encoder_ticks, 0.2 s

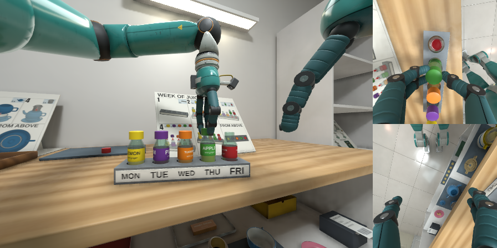R joints 127 42 -67 111 108 -96 10, 371 14 130, 0 0 -100, 0 100 0, 126, tips 0 -75 146, 12 74 147, -12 74 147. L joints -41 129 83 115 -68 86 -71, 417 251 113, 2 -1 -100, -60 -80 -1, 21, tips 0 20 144, 12 -18 146, -12 -20 146. Torso joints 388. Base. Head 46 0. Camera 159 65 125, 70 72 0, 72 -70 0
3488,2524,1287,3314,3281,955,2158,126,0,-75,146,12,74,147,-12,74,147,1579,3521,2991,3353,1280,3027,1238,21,0,20,144,12,-18,146,-12,-20,146,388,0,0,2048,2569,2048

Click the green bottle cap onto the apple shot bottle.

3488,2524,1287,3315,3281,955,2158,126,0,-75,146,12,74,147,-12,74,147,1580,3521,2992,3353,1280,3027,1238,7,0,-10,128,12,7,135,-12,6,135,388,0,0,2048,2568,2049
